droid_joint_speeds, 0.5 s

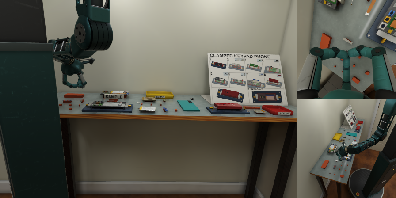R joints -98 -6 92 -64 -58 -101, 168 361 91, 33 29 -90, -67 -60 -44, 4, tips 0 -6 135, 11 6 137, -11 6 137. Torso joints 790. Base. Camera -186 -543 296, 65 71 -28, 75 -67 3

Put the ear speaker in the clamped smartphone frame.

[0.14, -0.59, 0.23, -0.23, 0.49, 0.24, 1.00, 0.000, 0.000, 0.000, 0.000, 0.000, 0.000, 0.000, 0.000, 0.000, 0.000, 0.000, 0.000, 0.000]
